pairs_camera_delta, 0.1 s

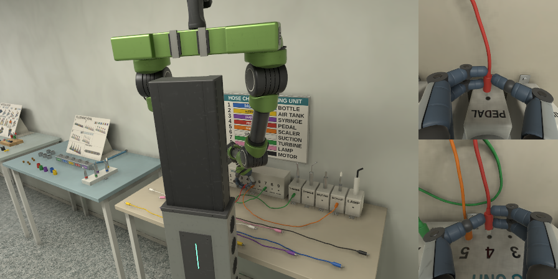R 200 274 1653, 8 94 33, -87 -10 48, 7, tips 0 -12 128, 12 12 131, -12 13 131. L -116 228 1857, 8 94 34, -79 -15 59, 6, tips 0 12 128, 12 -9 130, -12 -13 130. Base. Camera 866, -8 -94 -33

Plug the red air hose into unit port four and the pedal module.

R: position x=+4 y=-4 z=+8 grip=-7 thumb thumb_x=+0 thumb_y=+7 thumb_z=-4 index index_x=+0 index_y=-5 index_z=-3 middle middle_x=+0 middle_y=-6 middle_z=-3 | L: position x=+4 y=-3 z=+9 rotation rx=+0.2 ry=-2.2 rz=-1.2 grip=-6 thumb thumb_x=+0 thumb_y=-9 thumb_z=-5 index index_x=+0 index_y=+8 index_z=-4 middle middle_x=+0 middle_y=+8 middle_z=-4 | base forward=+0 left=+0 turn_left=+0.0
